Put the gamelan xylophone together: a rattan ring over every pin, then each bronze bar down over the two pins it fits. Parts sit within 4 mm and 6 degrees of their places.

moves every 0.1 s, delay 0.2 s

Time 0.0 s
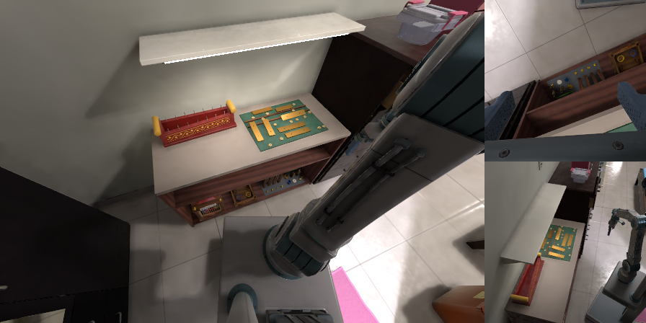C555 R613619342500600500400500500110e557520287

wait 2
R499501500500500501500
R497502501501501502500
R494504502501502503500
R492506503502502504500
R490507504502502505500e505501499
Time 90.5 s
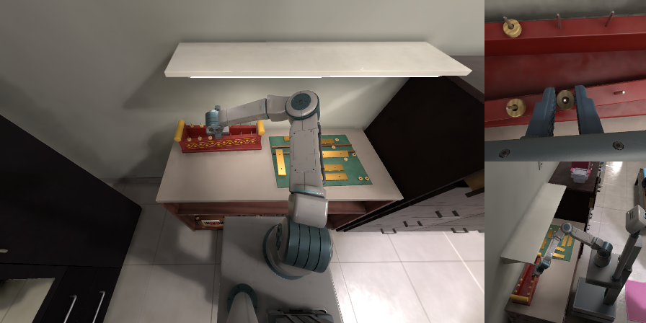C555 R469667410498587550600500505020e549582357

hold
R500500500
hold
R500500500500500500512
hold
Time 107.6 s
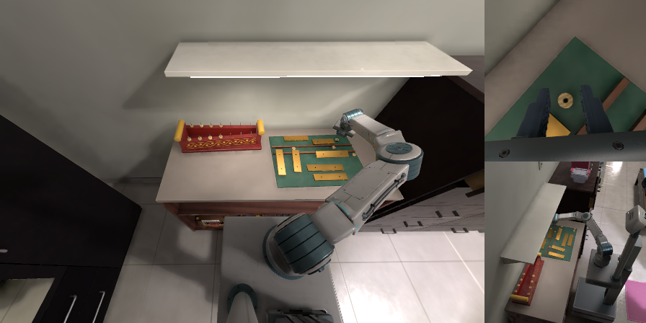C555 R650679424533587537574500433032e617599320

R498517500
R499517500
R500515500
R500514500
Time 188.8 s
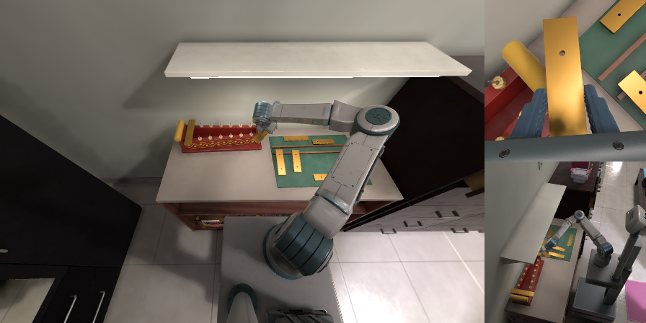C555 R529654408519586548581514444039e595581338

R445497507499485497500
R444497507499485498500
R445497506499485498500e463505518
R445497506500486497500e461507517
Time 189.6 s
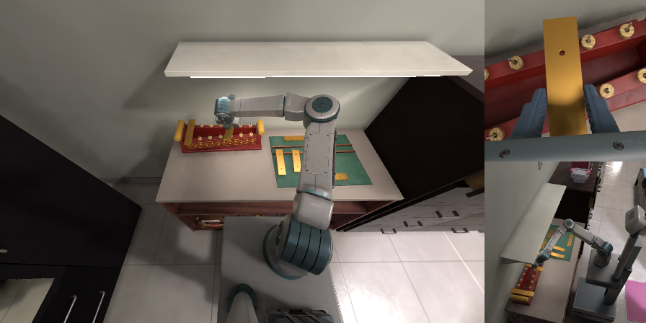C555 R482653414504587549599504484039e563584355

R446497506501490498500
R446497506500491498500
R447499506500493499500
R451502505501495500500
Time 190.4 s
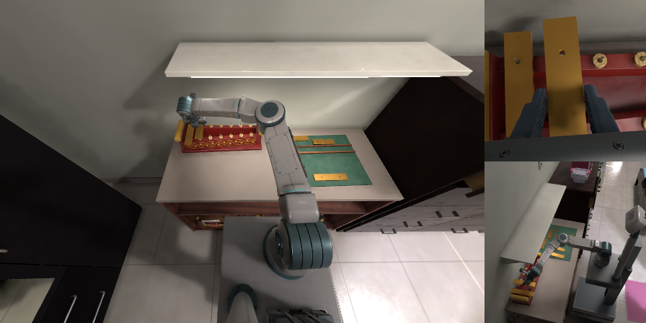C555 R441657419497587550600500506039e525592359

hold
hold
hold
hold
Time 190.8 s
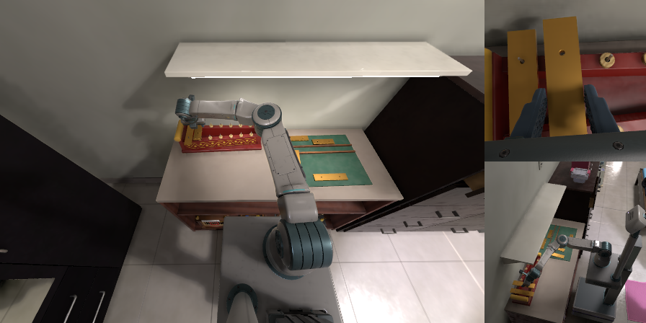C555 R439658419497587550600500506039e523595359

hold
R501497499
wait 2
R502501500
R502505500
R502508500
R500508499
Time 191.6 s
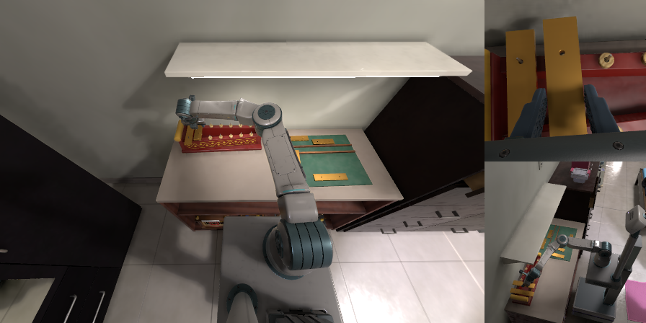C555 R440659419497587550600500506039e523595359

R500508499
R500508499
R501507499
R501506499
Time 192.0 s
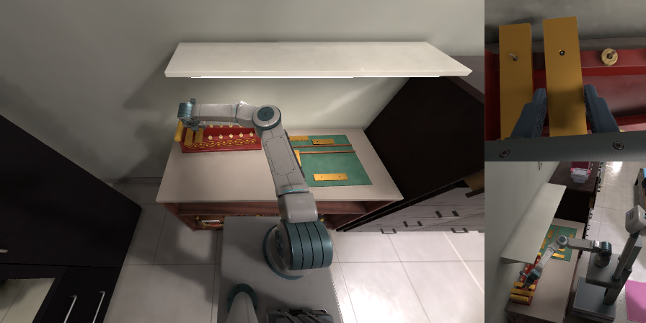C555 R440664419497587550600500506039e523597359

R500503499
hold
hold
R500498499
hold
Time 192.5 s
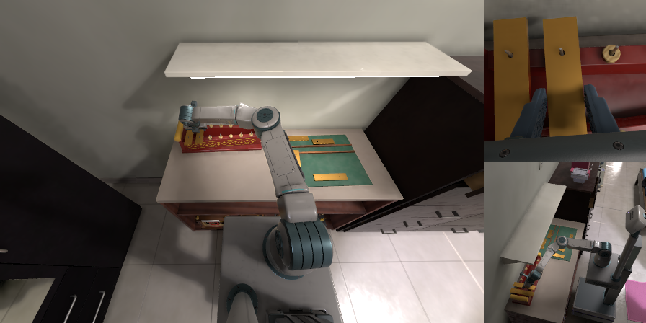C555 R440666419497587550600500506039e523599360

hold
R501498500
R500498499
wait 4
R500499500500500500510
hold
hold
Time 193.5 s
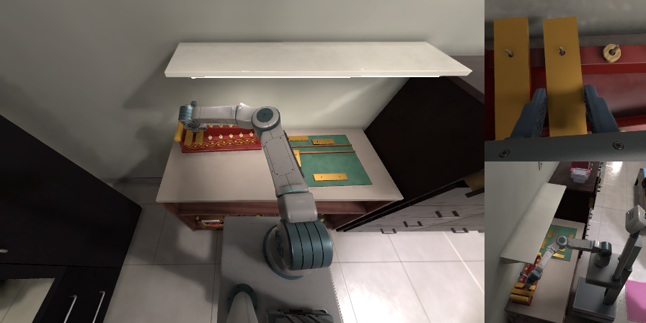C555 R440666419497587550600500506039e523599360

R501501500
R501495500
R501484500
R509474497
R523471492
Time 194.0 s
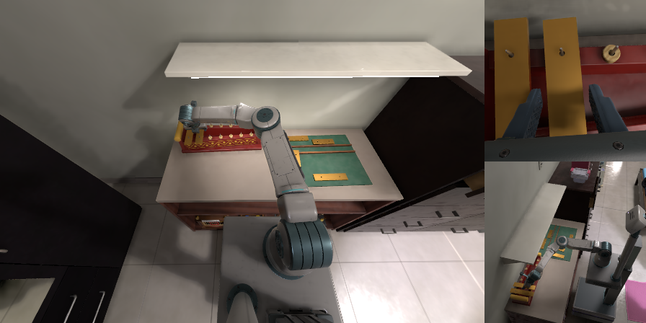C555 R440666419497587550600500506049e523598360

R538476488500497499500
R546486485500494500500e555482498
R550496483500492500500e560489496
R552500482499491500500e562491492
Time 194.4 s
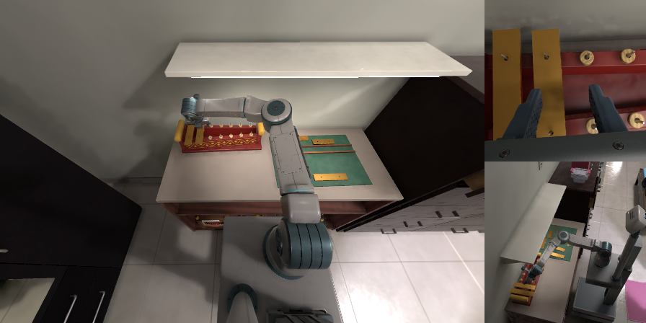C555 R446656417497586550600500506049e533590359

R551500482499490500500e560492488
R551501482500489499500e560493484
R551501482500488499500e559495480
R551500483499487500500e559496475
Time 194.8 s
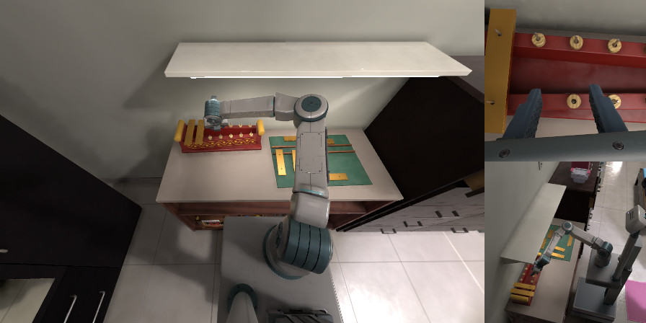C555 R470653410490586549598500520049e559585356

R551500483499486500500e558498471
R551500482499486500500e556499467
R551501482499486500500e552500464
R551501482500485500500e550502460
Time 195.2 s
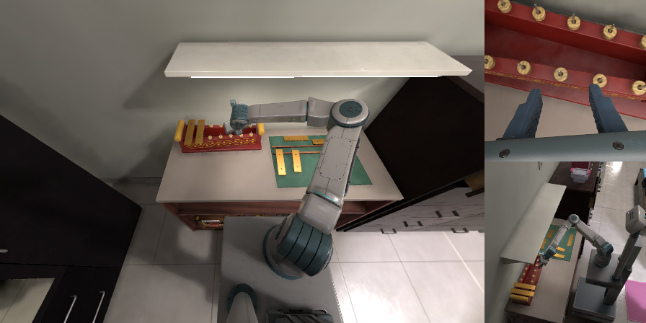C555 R491653402481586547592500538049e584583346

R550500482500485499500e547505458
R550500482500485499500e544508456
R550501482499484500504e540510454
R551501482499484500500e536512453
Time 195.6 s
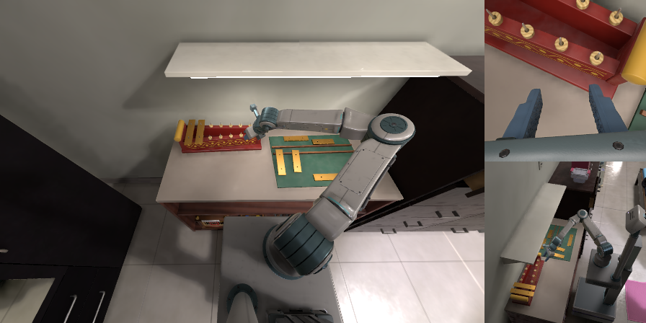C555 R513653395472586542582499557049e606584330

R551502482500484500500e533519453
R551504482500483499500e529523455
R551505482500483499500e524524457
R551506482499484499500e519525461
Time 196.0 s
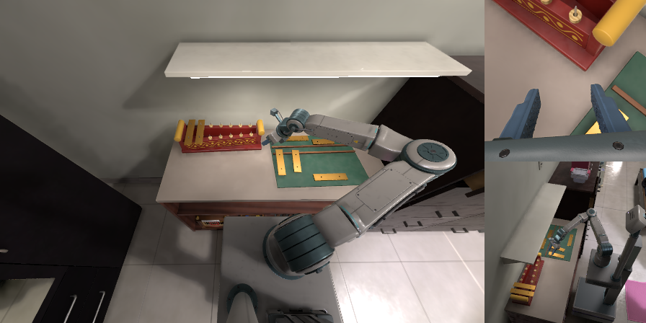C555 R534654387463586534567500574053e622590310

R551507482499484500500
R551509482500484500500
R551510482500485499500
R550509482500485499500e506519475
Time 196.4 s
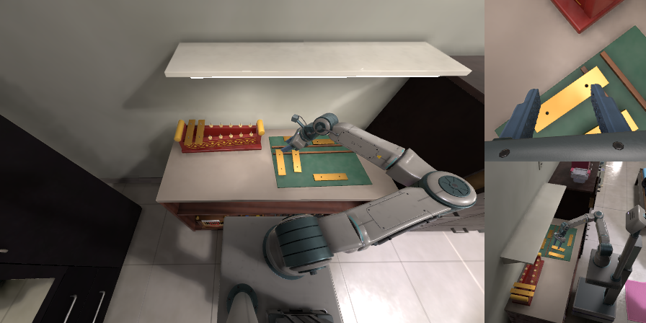C555 R556656380456587524547500588053e631600293

R550509482500486499500e505519476
R551509482499486500500e504515481
R552509482499487499500e503510484
R551510482500488499500
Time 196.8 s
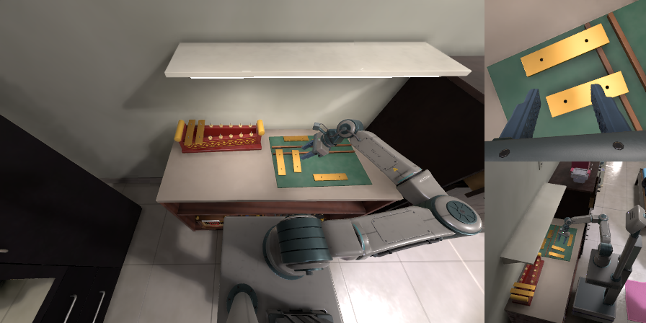C555 R578660372452586514527499596053e634610280

R551509482500489499500
R551508482499489500500
R550510483499490499500
R548513483500492499500e500509495
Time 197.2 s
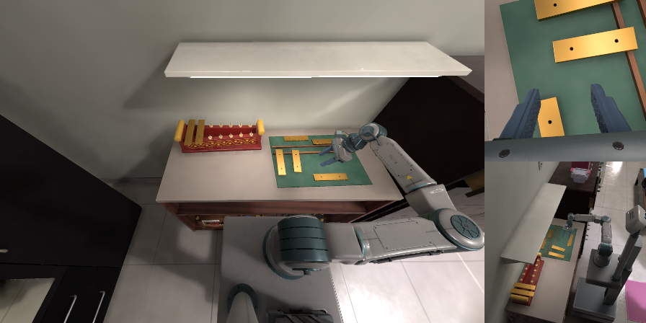C555 R600663365450587505510499600053e635613274

R539516486500494499500e500509498
R526518491e500508500
R512514496
R504507498
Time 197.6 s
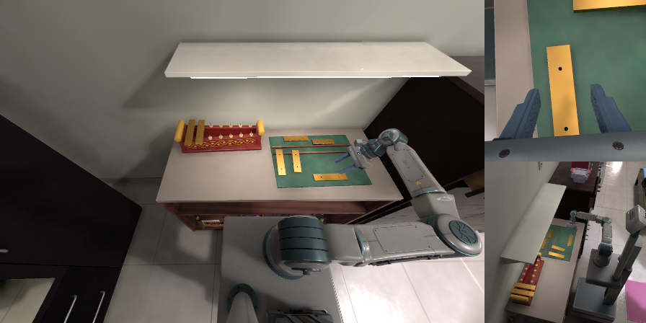C555 R619669358450587499498500600053e635616272

R501502500500500500500
hold
hold
R494508500
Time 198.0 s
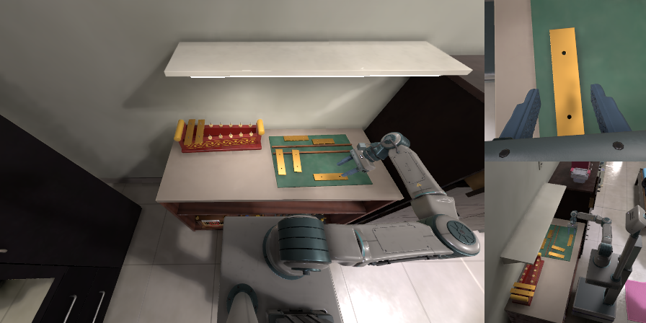C555 R623672357450587499497500600053e635617272

R488518500
R486526500
R488527500
R492524500
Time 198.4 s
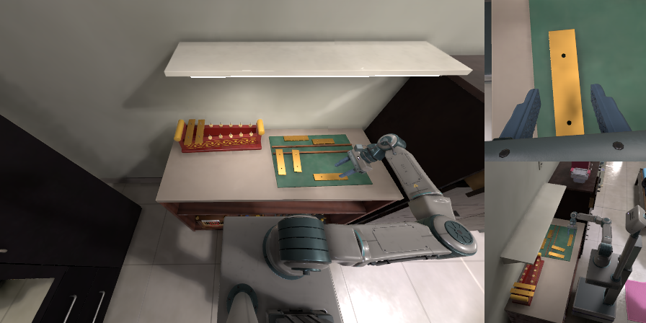C555 R620676357450587498497500600053e635619271

R497518500
R499515500
R500513500e498511500
R500508500e499506502
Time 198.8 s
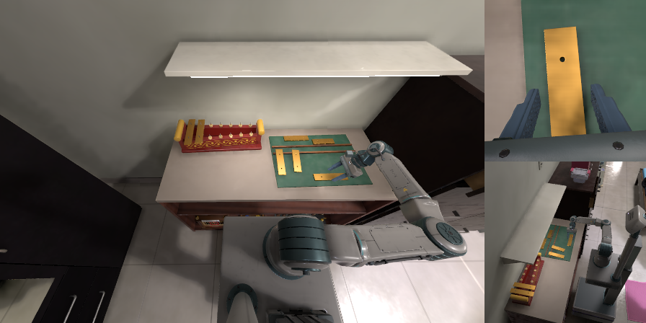C555 R617686357450587499497500600053e634624271

R500503500e500501501
hold
hold
R500500500500500500478
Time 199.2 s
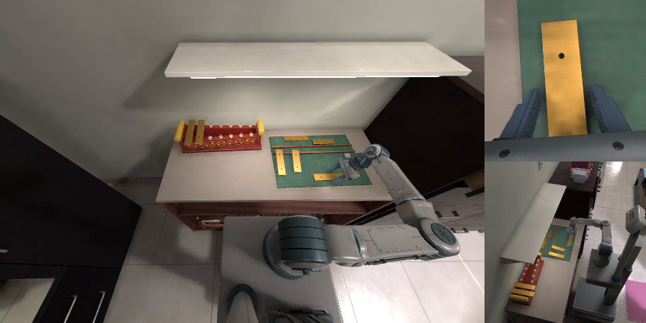C555 R617690357450587498497500600053e634626272

hold
hold
hold
hold
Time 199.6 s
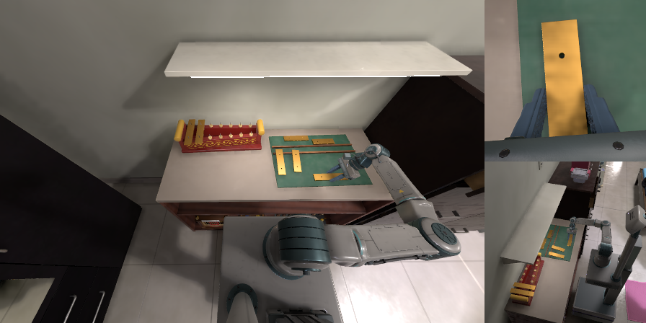C555 R617689357450587498497500600039e634626272

hold
R500500500500500500490
R500498500
R500489500
R499476501
R494460503501501500500e502482497
R488450505501503500500e502479496
R474456510500506500500
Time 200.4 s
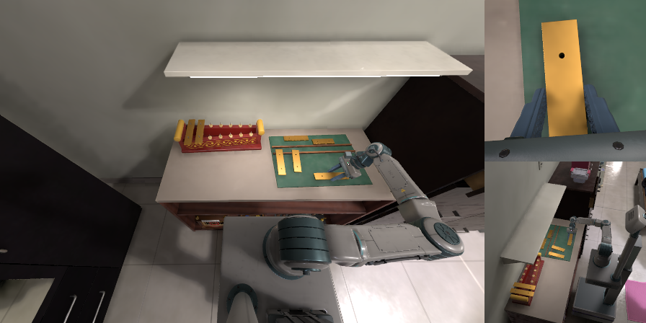C555 R616686357450587498497500600039e634624271

R461468516500509500500
R452479520500511501500
R451483520500512501500
R451485519500512500500e500491513
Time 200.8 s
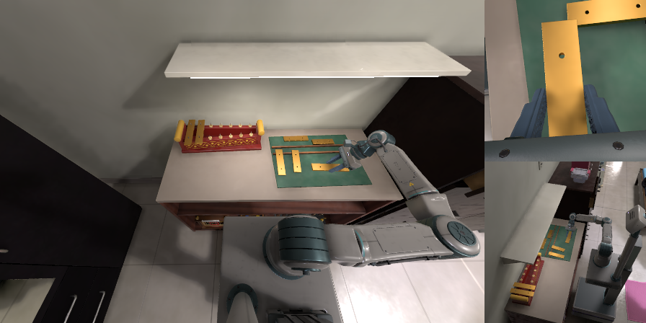C555 R606670361451587503505500600039e635616271

R450485520501513500500e499492516
R450485520501514501500
R450484520501515501500
R451485520500516501500
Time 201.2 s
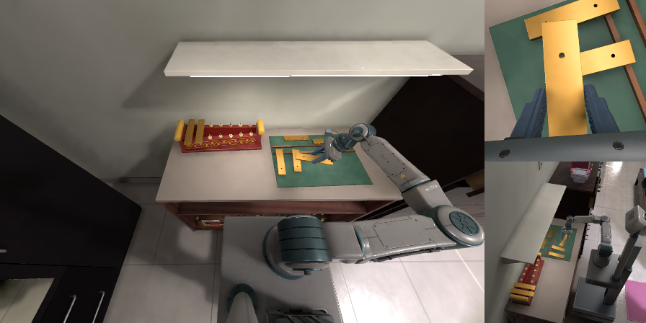C555 R585663369452587512524500597039e634611277

R451485521500516501500e493478529
R451486521501516500500e491478532
R450487521501517500500
R450488520501517501500
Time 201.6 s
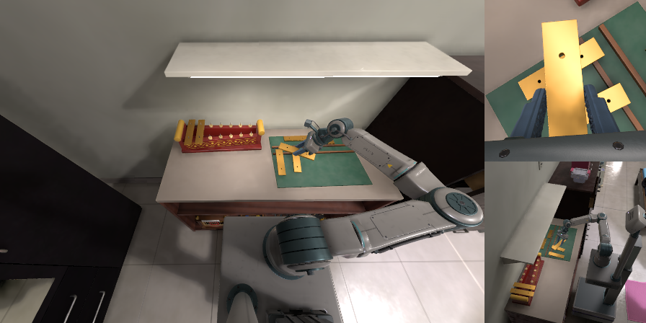C555 R567658376455587521543500590039e632603287

R450491520501517501500e479474542
R450493521501517501500
R449495521501517501500
R450496521500517500500e465481549
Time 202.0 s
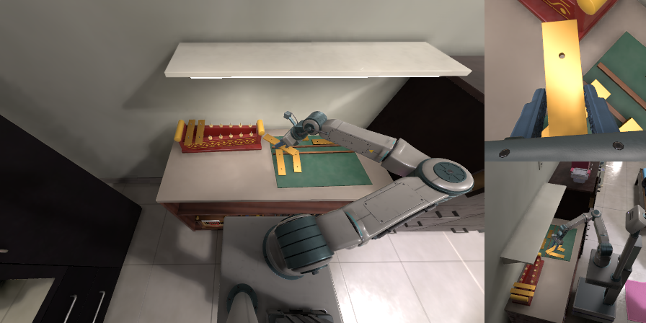C555 R543654386463587533566500575039e625592303

R450496521500517500500e460487550
R450497521501517500500e458491548
R450497520501516500500
R450497520501515501500
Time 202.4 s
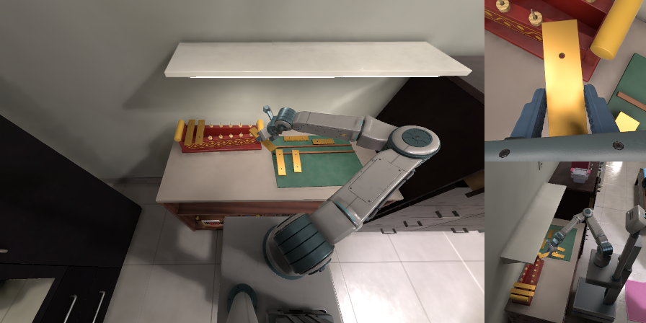C555 R522654394473587541583500556039e611584324

R450497520501515501500e449499539
R450497520501514500500e448503536
R450497520501513500500
R450496519501513500500
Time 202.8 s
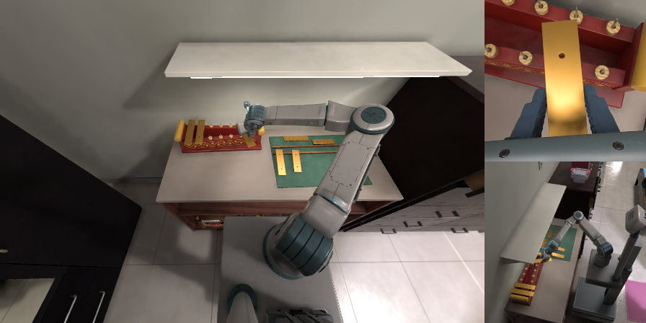C555 R501654403483587546594500535039e590582342

R451496519501512500500
R451497519501511501500e443509520
R451498519500509501500
R452500519500507500500
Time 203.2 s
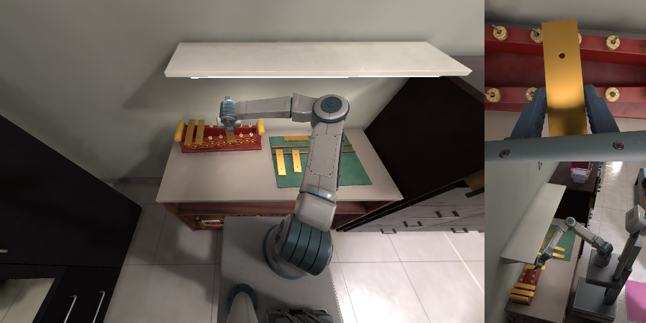C555 R480654411492587549599499517039e566583354

R455503517501505500500
R467508513
R482511508
R494506504
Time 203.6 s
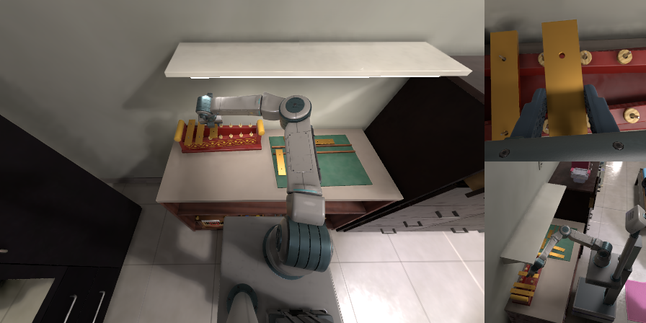C555 R459655418498587549600500505039e542588359

R499500501
hold
hold
R502502499
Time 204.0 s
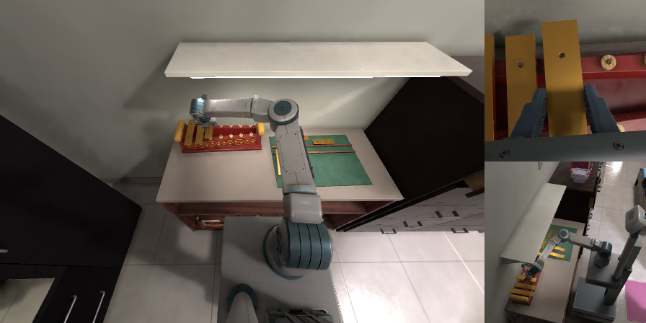C555 R454659420498587550600500505039e536591360

R502506499e502508502
R502508499e501509502
R501508499e500505501
R500507499
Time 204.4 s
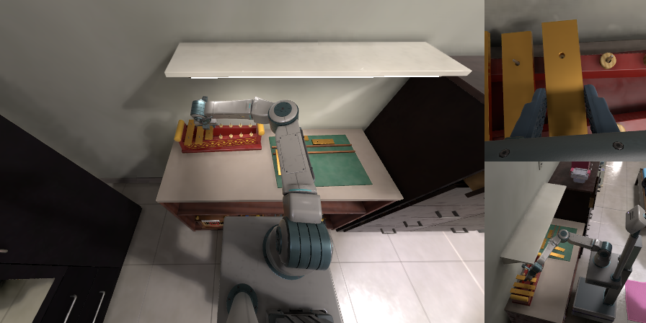C555 R454661420498587550600500505039e537593360

R500507499
R500508499
R501507499
R500503499
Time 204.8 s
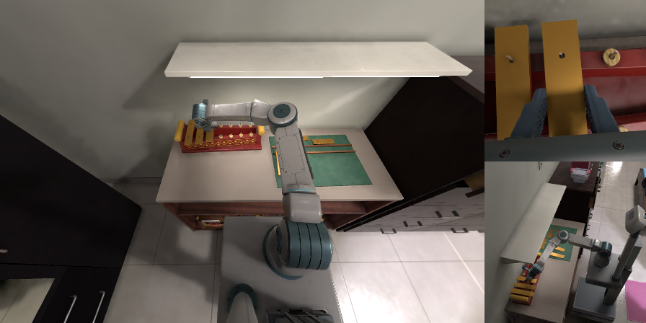C555 R454666420498587550600500505039e536595360

hold
hold
R500500499501500500510
hold
